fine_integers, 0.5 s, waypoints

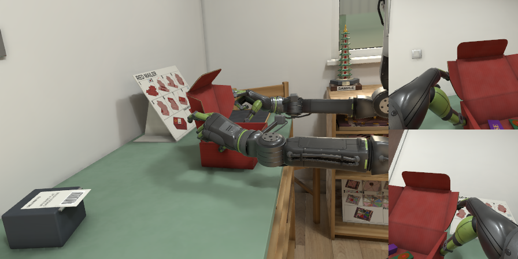R 549 -144 893, 70 57 -42, 59 -14 80, 96, tips 13 -13 123, 23 106 124, 6 106 125, -10 40 66, -21 39 60. L 556 126 889, 70 -57 -43, -60 -14 -79, 96, tips 13 12 122, 23 -103 125, 6 -106 125, -10 -41 66, -22 -39 59. Base. Camera 244 954 1132, 38 -89 -25, -93 -37 -10
54937,-14401,89286,15849,19152,15583,9600,1302,-1279,12263,2311,10588,12424,630,10623,12514,-956,4044,6587,-2095,3871,5978,55585,12615,88931,-16042,19156,-15506,9600,1304,1213,12224,2309,-10342,12503,588,-10639,12505,-988,-4054,6582,-2159,-3879,5937,0,0,0

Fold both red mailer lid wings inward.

54494,-12363,89377,13608,19752,12109,9600,2127,-1167,12369,2483,10581,12426,626,10624,12511,-960,4056,6581,-2072,3863,5981,55070,10523,89114,-13678,19827,-12007,9600,2133,895,12331,2512,-10897,12302,584,-10655,12503,-990,-4057,6583,-2137,-3875,5941,5,4,0
